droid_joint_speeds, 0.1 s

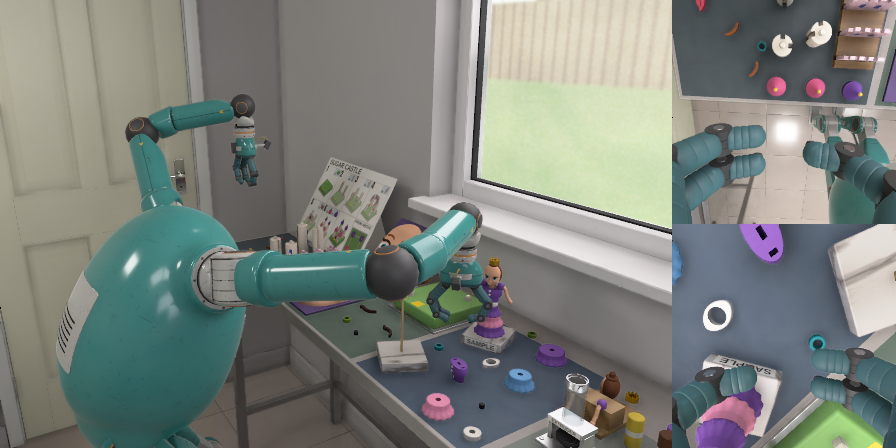R joints 107 87 -72 91 101 -94 -103, 531 -378 80, -1 -1 -100, -69 73 0, 38, tips 0 -28 130, 12 27 130, -12 27 131. L joints 50 133 0 108 -44 99 -62, 347 370 261, 0 0 -100, 0 -100 0, 26, tips 0 22 129, 12 -21 130, -12 -21 130. Torso joints 389. Base. Camera -289 -1266 675, 48 83 -30, 86 -50 -1

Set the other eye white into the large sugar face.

[-0.21, -0.01, -0.03, -0.67, -0.08, 0.10, 0.09, 0.70, 0.000, 0.000, 0.000, 0.000, 0.000, 0.000, 0.000, 0.000, 0.000, 0.01, 0.00, -0.01, 0.00, 0.00, 0.00, 0.00, 0.80, 0.000, 0.000, 0.000, 0.000, 0.000, 0.000, 0.000, 0.000, 0.000, 0.000, 0.000, 0.000, 0.00]
